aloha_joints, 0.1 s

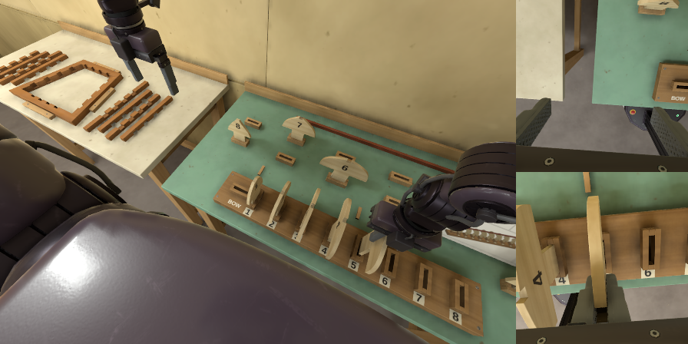R joints 120 40 -126 130 -64 8 -6, 363 -157 153, 0 0 -100, 0 -100 0, 9. L joints -5 135 -5 100 -69 42 108, 408 484 331, 0 0 -100, 0 -100 0, 110. Torso joints 809. Base. Head 28 57. Camera 118 34 646, 47 25 -85, 47 -88 0
[-0.084, 2.363, -0.093, 1.741, -1.199, 0.740, 1.884, 1.00, 2.100, 0.700, -2.207, 2.261, -1.112, 0.135, -0.110, 0.08, 0.809, 0.000, 0.000, 0.000, 0.491, 1.003]

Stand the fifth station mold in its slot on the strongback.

[-0.085, 2.362, -0.093, 1.742, -1.198, 0.738, 1.885, 1.00, 2.088, 0.696, -2.220, 2.255, -1.099, 0.116, -0.114, 0.00, 0.810, 0.000, 0.000, 0.000, 0.491, 1.003]
